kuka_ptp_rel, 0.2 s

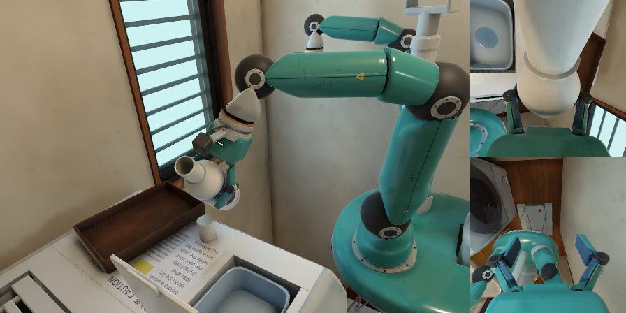R joints -21 10 78 -19 99 19, 414 -197 141, 0 0 -100, 0 -100 0, 96. L joints 27 -17 95 -25 64 68, 326 509 147, 36 33 -87, 92 4 39, 69. Torso joints 520. Camera -40 851 457, 57 -69 -44, -80 -60 -10

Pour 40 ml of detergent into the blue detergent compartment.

L: PTP_REL {A1 12.41, A2 -4.11, A3 7.29, A4 14.44, A5 -4.53, A6 -11.75}
L: GRIP(59.7)
